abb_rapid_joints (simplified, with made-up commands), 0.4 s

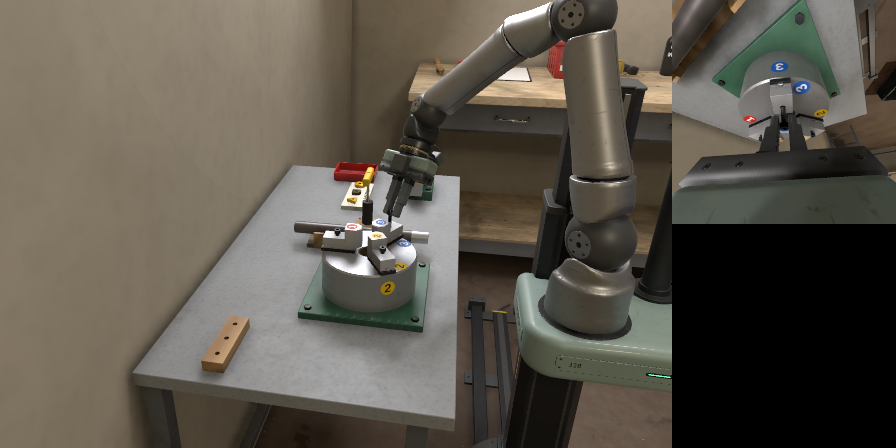R joints 141 12 16 121 35 56 -116, -92 -383 169, 46 -25 -85, 50 87 1, 12. Torso joints 418. Base. Camera 1021 -273 677, -88 -18 -44, -20 98 0
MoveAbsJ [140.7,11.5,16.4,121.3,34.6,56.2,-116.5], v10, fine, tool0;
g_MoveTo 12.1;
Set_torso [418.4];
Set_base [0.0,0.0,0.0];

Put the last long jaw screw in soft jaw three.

MoveAbsJ [140.5,12.1,16.3,121.7,34.8,55.3,-117.0], v20, fine, tool0;
g_MoveTo 0.1;
Set_base [-0.1,0.0,0.0];
